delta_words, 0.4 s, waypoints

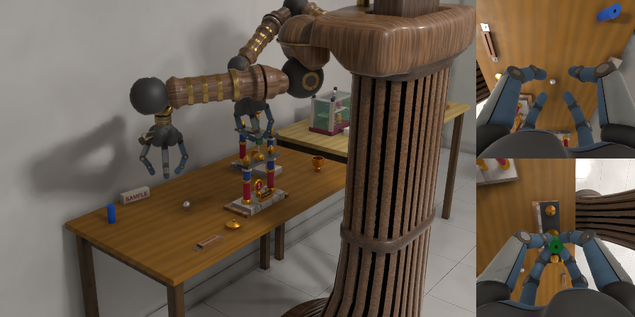R 74 708 2090, 27 96 8, 3 7 -100, 24, tips 0 -22 179, 23 0 179, 0 22 179, -22 0 179. L -271 795 1963, 0 100 0, -99 0 -15, 68, tips 0 48 179, 38 0 180, 0 -40 180, -36 0 179. Base. Camera 1713, 0 36 93, 100 1 0

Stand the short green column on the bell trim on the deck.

R down 11 close 15t500503498i497500499m500495497r504499498 L close 24t500490499i489500498m500512498r508500499 B500500500
